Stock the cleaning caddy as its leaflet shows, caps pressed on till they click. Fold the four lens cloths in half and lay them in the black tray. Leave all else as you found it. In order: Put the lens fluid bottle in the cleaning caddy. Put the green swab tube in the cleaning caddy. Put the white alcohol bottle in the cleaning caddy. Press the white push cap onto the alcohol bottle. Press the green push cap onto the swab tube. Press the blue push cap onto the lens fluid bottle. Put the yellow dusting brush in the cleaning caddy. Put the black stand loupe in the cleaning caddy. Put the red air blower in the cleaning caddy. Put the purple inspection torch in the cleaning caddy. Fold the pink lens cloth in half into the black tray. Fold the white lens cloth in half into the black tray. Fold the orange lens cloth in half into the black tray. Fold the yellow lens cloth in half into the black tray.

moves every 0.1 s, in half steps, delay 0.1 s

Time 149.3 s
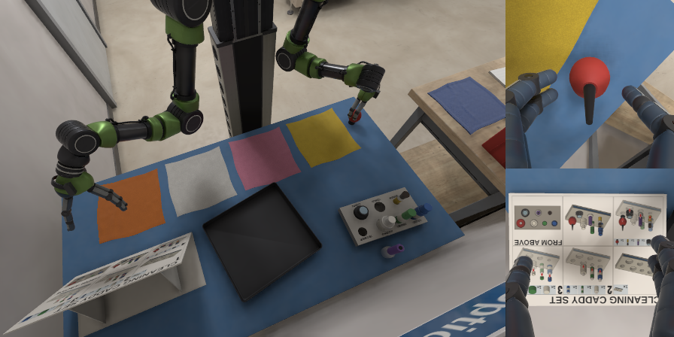C562 R381671304521583449590505544126t500425646i512574647m488574647e434670395 L610710432500600500565500576072t500545645i512456647m488456647e536671476

L500534502
L500530502
hold
hold
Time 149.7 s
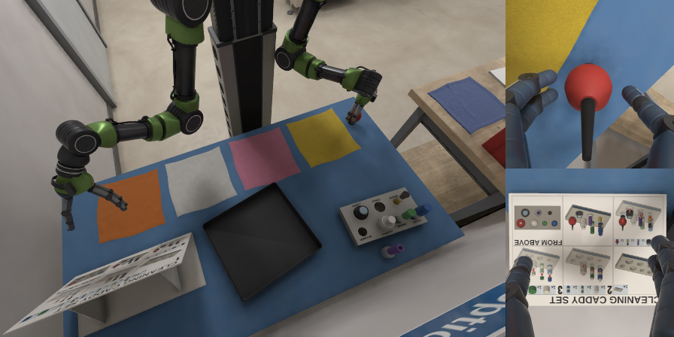C562 R381671304521583449590505544126t500425646i512574647m488574647e434670395 L610715432500600500565500576072t500545645i512456647m488456647e535671477

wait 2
Lt500495500i500505500m500505500
hold
Lt500495500i500505500m500505500
Lt500495500i500505500m500505500
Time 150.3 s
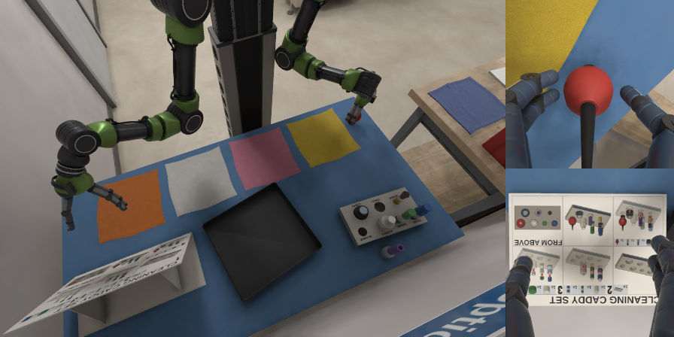C562 R381671304521583449590505544126t500425646i512574647m488574647e434670395 L610716432500600500565500576064t500541646i512460647m488460647e535671477

Lt500495500i500505500m500505500
Lt500495500i500505500m500505500
Lt500495500i500505500m500505500
Lt500495500i500505500m500505500
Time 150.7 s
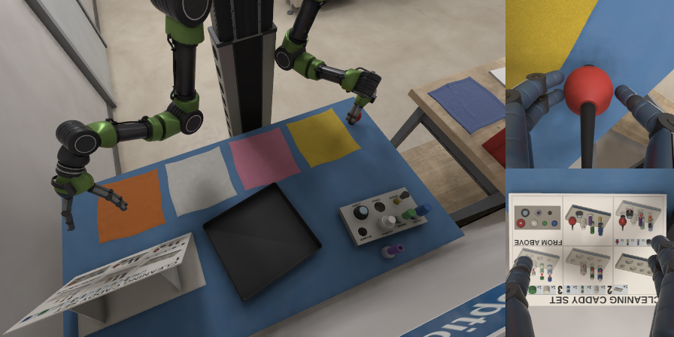C562 R381671304521583449590505544126t500425646i512574647m488574647e434670395 L610716432500600500565500576055t500537646i512465647m488465647e535671477

Lt500495500i500506500m500505500
Lt500499500i500506500m500501500
Lt500498499i500502499m500502499
Lt500494499i500503499m500504499
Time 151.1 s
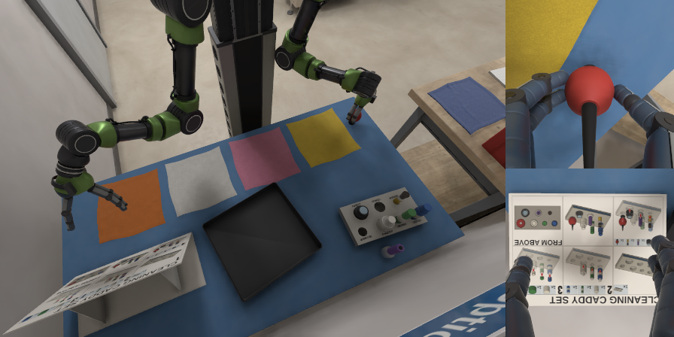C562 R381671304521583449590505544126t500425646i512574647m488574647e434670395 L610716432500600500565500576048t500534646i512469647m488468647e535671477

Lt500491499i500504499m500506499
Lt500492499
Li500505499
Li500506499
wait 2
L502494498
L502486494500504500500
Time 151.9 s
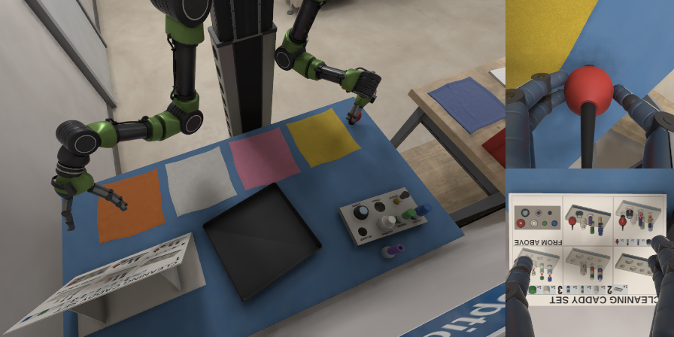C562 R381671304521583449590505544126t500425646i512574647m488574647e434670395 L610716432500600500565500576047t500532646i512469647m488468647e535671477

L505472488500508500500
L503460482500512502500
L503452466500518502500
L498452450500524500500
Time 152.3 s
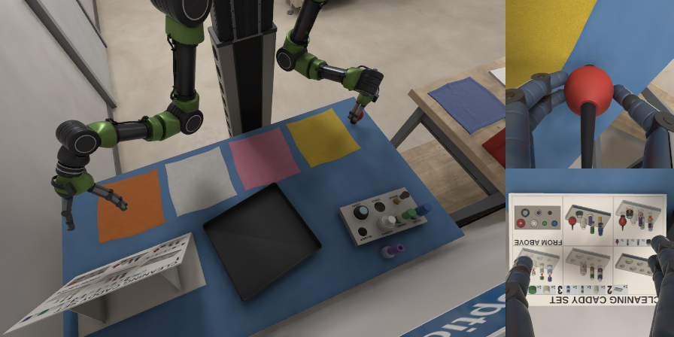C562 R381671304521583449590505544126t500425646i512574647m488574647e434670395 L610711430500600500569500573047t500532646i512469647m488468647e537671476

L489462433500530500500
L482474420500532500500
L477484414500534500500
L475488410500534500500
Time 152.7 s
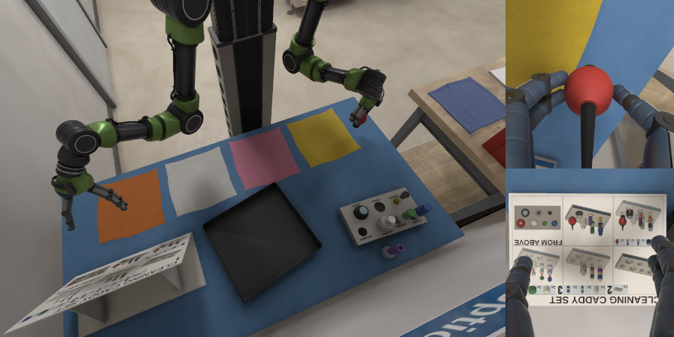C562 R381671304521583449590505544126t500425646i512574647m488574647e434670395 L608705416500600500582500558047t500532646i512469647m488468647e545673473

L475488410500536502500
L475490410498536502500
L475488410498534502500
L473488410498534500500
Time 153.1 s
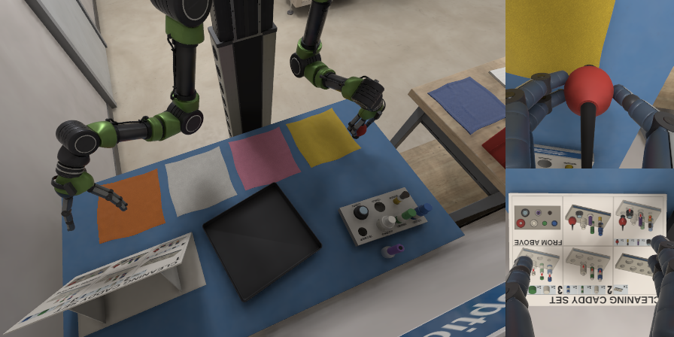C562 R381671304521583449590505544126t500425646i512574647m488574647e434670395 L603703400500600501592500539047t500532646i512469647m488468647e552674466

L473488410498534500500
L475488410498536500500
L475488410498536502500
L475488410500536502500
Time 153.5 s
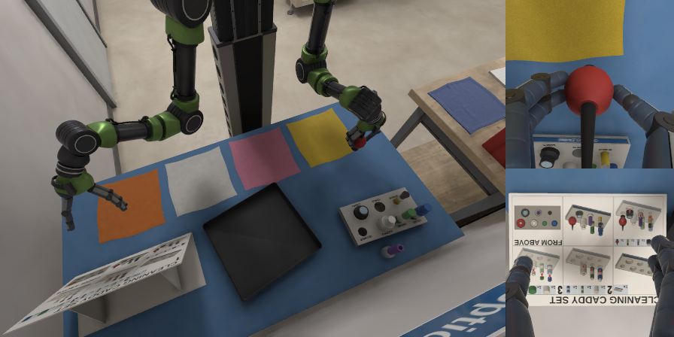C562 R381671304521583449590505544126t500425646i512574647m488574647e434670395 L599701384500600500598500519047t500532646i512469647m488468647e556675457

L477488410500534502500
L479488410498534500500
L483490408498534500500
L483490408498534500500
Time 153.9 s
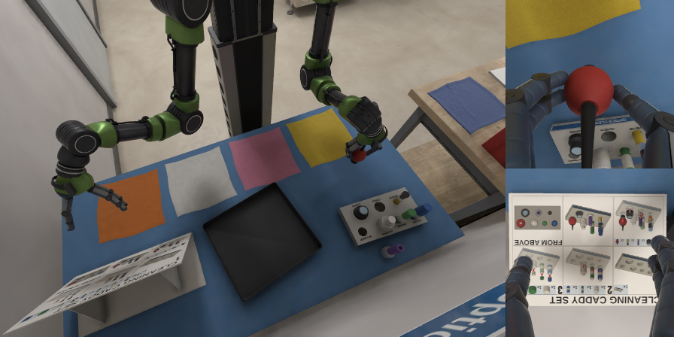C562 R381671304521583449590505544126t500425646i512574647m488574647e434670395 L595699368500600501600500499047t500532646i512469647m488468647e559674446

L488490407498530500500
L490492407498524502500
L494492407498520502500
L496492407498518502500
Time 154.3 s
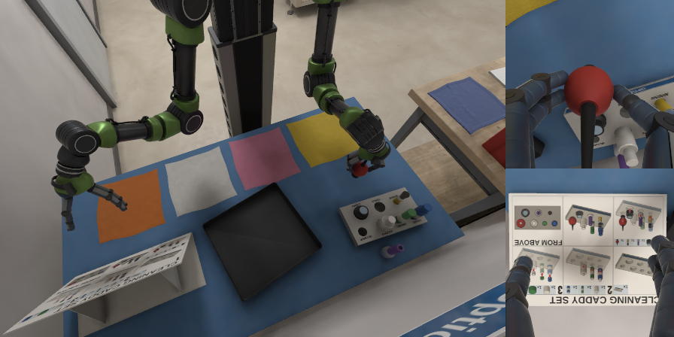C562 R381671304521583449590505544126t500425646i512574647m488574647e434670395 L593698351500600501598501483047t500532646i512469647m488468647e561672434

L498492407498518500500
L500494406498518500500
L500494406498518500500
L500494406498520500500
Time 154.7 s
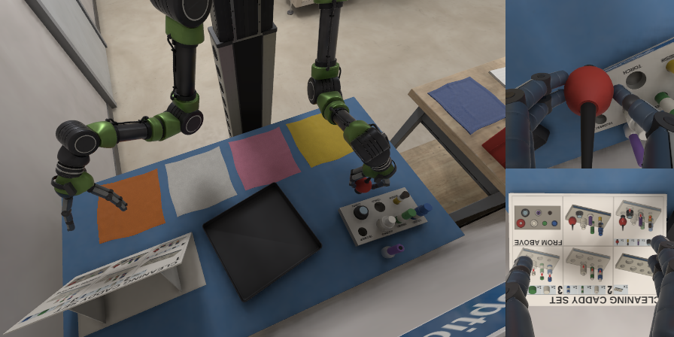C562 R381671304521583449590505544126t500425646i512574647m488574647e434671395 L592697334499600500596501472047t500532646i512469647m488468647e562667421

L502492406498520500500
L502492406498520500500
L502492408498518502500
L501496410498518502500
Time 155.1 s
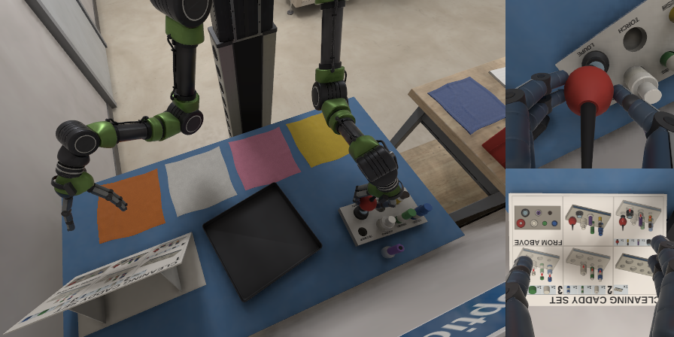C562 R381671304521583449590505544126t500425646i512574647m488574647e434671396 L592697318499600500592501461047t500532646i512469647m488468647e564660408

L503508418498516500500
L504524430498514500500
L504538454
L506546476
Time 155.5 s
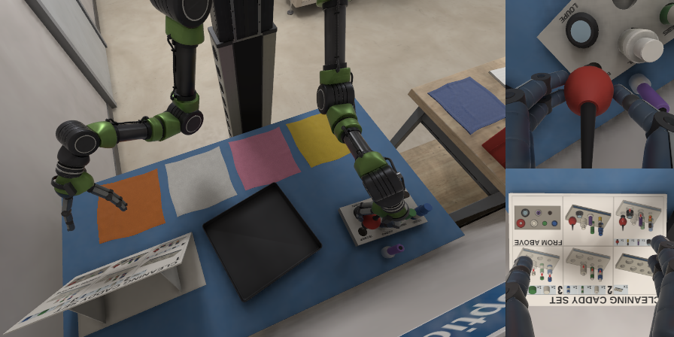C562 R381671304521583449590505544126t500425646i512574647m488574647e434671396 L593700305499600500588501453047t500532646i512469647m488468647e565653398

L505540492
L504530500
L502516502
L502508504500500500500
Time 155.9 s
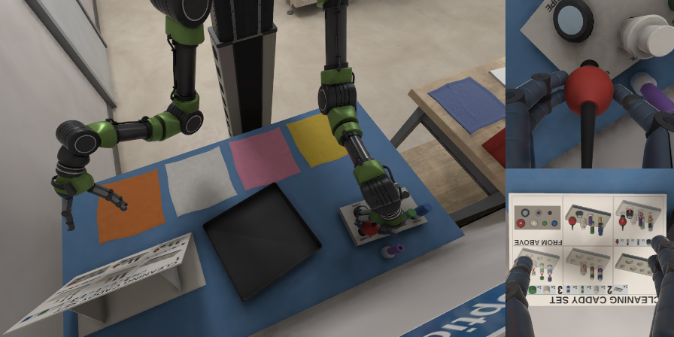C562 R381671304521583449590505544126t500425646i512574647m488574647e434671396 L593706303499600500588501453047t500532646i512469647m488468647e565652397

hold
L502498502
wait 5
L502496502
hold
hold
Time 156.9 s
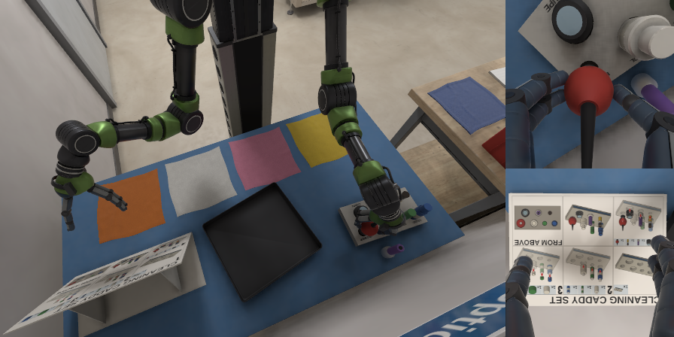C562 R381671304521583449590505544126t500425646i512574647m488574647e434671396 L594706303499600500588501453047t500532646i512469647m488468647e565652397

L500502504
L500504504
L500508506
L502510504
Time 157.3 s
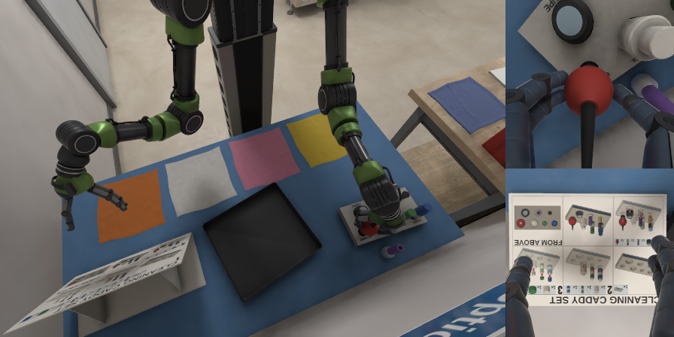C562 R381671304521583449590505544126t500425646i512574647m488574647e434671396 L593707303499600500588501453047t500532646i512469647m488468647e565652397

L502512504
L502512504
L502512504
L500512502
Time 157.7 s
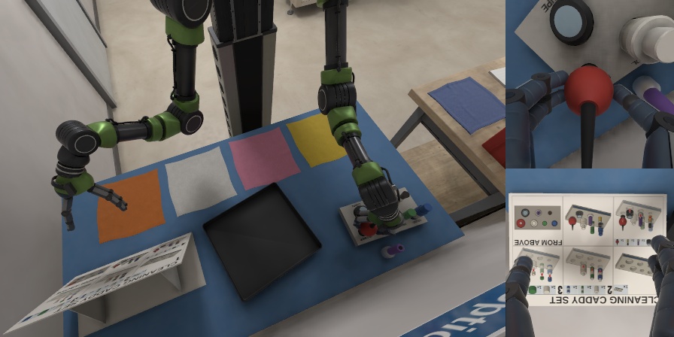C562 R381671304521583449590505544126t500425646i512574647m488574647e434671396 L594709303499600500588501453047t500532646i512469647m488468647e565653397

L500512502
L500510502
L502510502
L502512504
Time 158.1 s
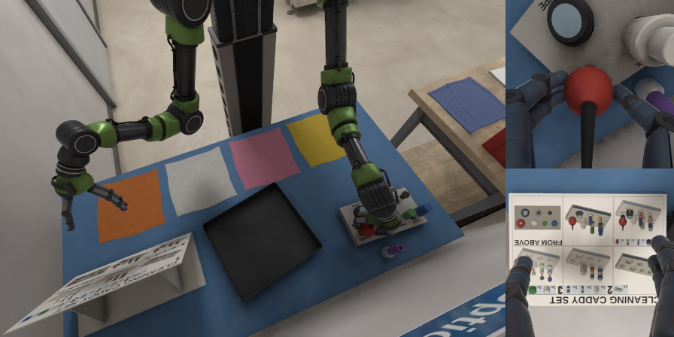C562 R381671304521583449590505544126t500425646i512574647m488574647e434671396 L593712303499600500588501453047t500532646i512469647m488468647e565652397

L502512502
L500510504
L500506502
hold
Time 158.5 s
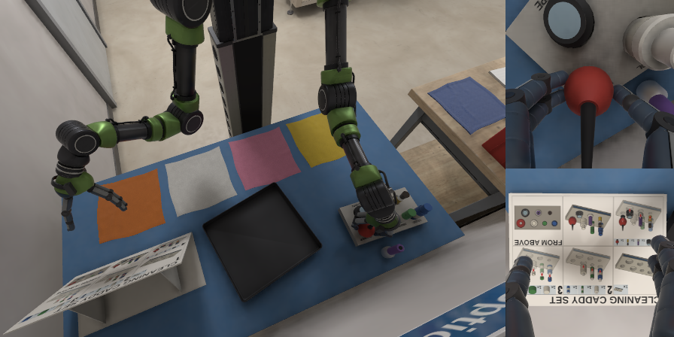C562 R381671304521583449590505544126t500425646i512574647m488574647e434671396 L593714303499600500588501453047t500532646i512469647m488468647e565652397

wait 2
Lt500495499i500504499m500505499
Lt500498500i500501500m500502500
Lt500501500i500499500m500499500
Lt500502500i500498500m500498500
Lt500503500i500497500m500496500
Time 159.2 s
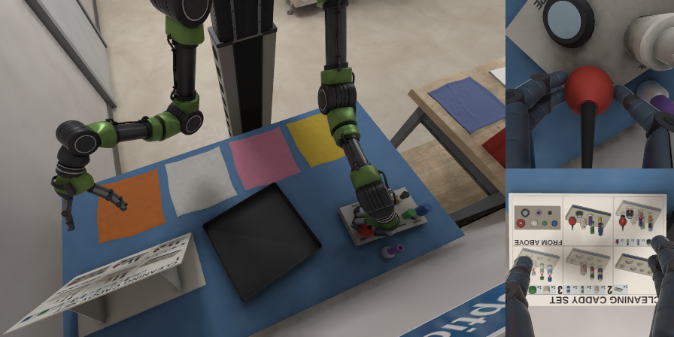C562 R381671304521583449590505544126t500425646i512574647m488574647e434671396 L593714303499600500588501453050t500534646i512468647m488467647e565652397

Lt500504500i500496500m500496500
Lt500508500i500492500m500493500
Lt500506500
hold
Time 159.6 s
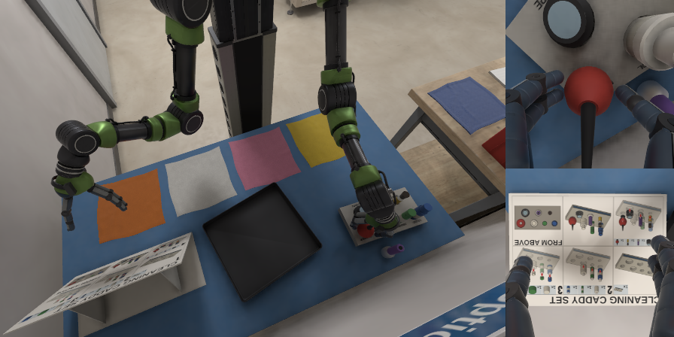C562 R381671304521583449590505544126t500425646i512574647m488574647e434671396 L593714303499600500588501453063t500541646i512461647m488461647e565652397

hold
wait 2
L502492504
L502484504
L502472504
